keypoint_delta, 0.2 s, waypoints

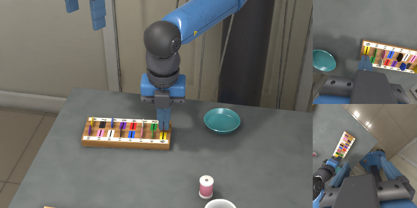R -169 545 987, 0 100 0, -65 0 76, 94. L 0 763 871, 0 100 0, -100 0 8, 1. Camera 800, -1 63 78, 100 2 0

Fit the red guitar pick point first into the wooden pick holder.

R500500500 L501500500503500500494501501
